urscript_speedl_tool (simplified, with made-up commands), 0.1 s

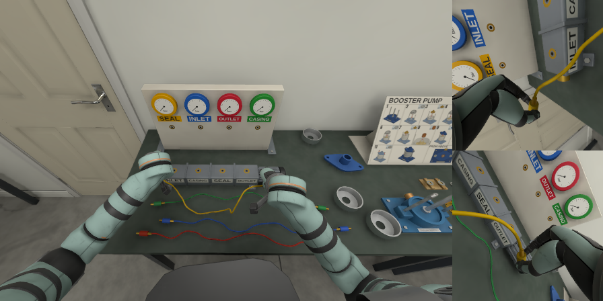R 136 514 295, 19 97 12, -18 -9 98, 5, tips 12 27 105, 13 52 106, 6 38 54. L -280 506 373, -77 63 11, -25 -14 -96, 4, tips 13 -27 104, 13 -51 105, 6 -37 53. Base. Head -6 47. Camera 657, 0 75 66, 100 0 0

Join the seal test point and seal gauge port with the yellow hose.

right: speedl(in_tool([0.070, 0.077, -0.033, 0.01, 0.50, 0.21]), a=5)
right: rq_move(255)
right: set_thumb([0.000, 0.000, 0.000])
right: set_index([0.000, 0.000, 0.000])
right: set_middle([0.000, 0.000, 0.000])
left: speedl(in_tool([-0.033, -0.069, -0.041, 0.45, -0.12, 0.56]), a=5)
left: rq_move(255)
left: set_thumb([0.000, 0.000, 0.000])
left: set_index([0.000, 0.000, 0.000])
left: set_middle([0.000, 0.000, 0.000])
set_base([0.000, 0.000, 0.00])
set_head([0.00, 0.00])
